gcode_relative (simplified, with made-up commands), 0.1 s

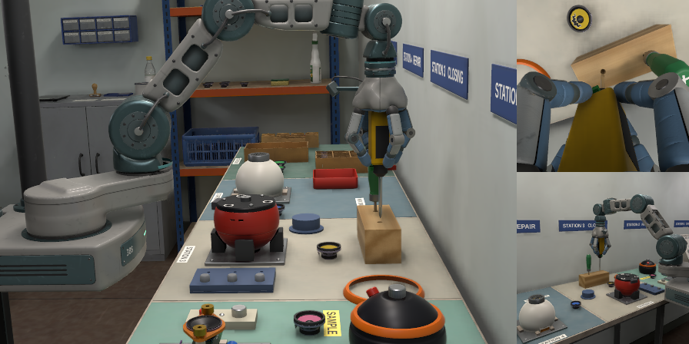R 633 196 204, 0 0 -100, 91 41 0, 38, tips 0 -29 156, 28 0 156, 0 29 156, -29 0 157. Base. Camera 505 -1195 467, -8 98 -20, 100 7 -4

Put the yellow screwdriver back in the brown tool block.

G91 G1 X0.0 Y0.0 Z0.0 A0.0 B0.0 C0.0 S23.5
